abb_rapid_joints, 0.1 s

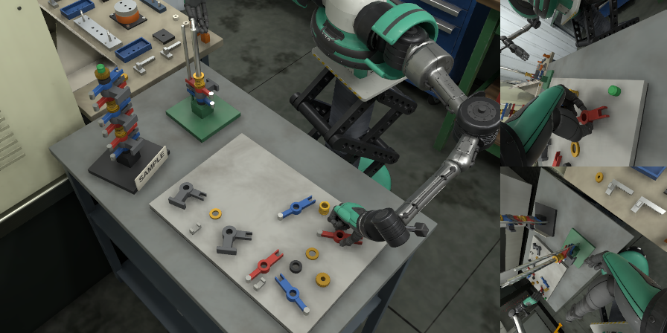R joints 0 76 30 119 122 -81 105, 404 -235 247, -2 99 -17, 40 -15 -90, 96, tips 15 -12 123, 21 106 124, 4 106 125, -13 107 122, -28 104 102. L joints 99 87 -101 76 133 -89 -134, 413 485 36, 30 -13 -94, 39 92 0, 13, tips 15 -27 124, 15 -67 125, 7 -44 72, -10 -40 64, -21 -39 58. Torso joints 230. Base. Camera 918 925 1079, -31 -55 -77, -86 50 -1
T_ROB_R: MoveAbsJ [0.4,76.2,29.7,119.2,121.5,-81.0,104.9], vmax, fine, tool0;
T_ROB_R: g_MoveTo 96.0;
T_ROB_R: Set_thumb [15.0,-12.0,123.1];
T_ROB_R: Set_index [21.1,105.7,124.2];
T_ROB_R: Set_middle [4.0,106.2,125.3];
T_ROB_R: Set_ring [-12.5,106.7,121.6];
T_ROB_R: Set_little [-28.2,104.4,102.2];
T_ROB_L: MoveAbsJ [98.8,86.9,-101.2,76.1,133.1,-88.9,-134.4], vmax, fine, tool0;
T_ROB_L: g_MoveTo 13.3;
T_ROB_L: Set_thumb [15.3,-26.8,124.2];
T_ROB_L: Set_index [15.2,-66.8,125.3];
T_ROB_L: Set_middle [6.6,-43.5,72.3];
T_ROB_L: Set_ring [-9.9,-40.4,64.4];
T_ROB_L: Set_little [-21.0,-38.9,57.9];
Set_torso [229.8];
Set_base [0.0,0.0,0.0];

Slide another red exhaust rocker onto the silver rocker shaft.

T_ROB_R: Set_thumb [14.9,-11.9,123.1];
T_ROB_R: Set_ring [-12.6,106.7,121.6];
T_ROB_R: Set_little [-28.2,104.3,102.2];
T_ROB_L: g_MoveTo 0.0;
T_ROB_L: Set_thumb [16.2,-40.1,121.4];
T_ROB_L: Set_index [17.2,-54.7,122.3];
T_ROB_L: Set_middle [6.6,-43.5,69.4];
T_ROB_L: Set_ring [-9.9,-40.4,61.5];
T_ROB_L: Set_little [-20.0,-38.9,55.0];
Set_base [0.1,0.0,0.0];
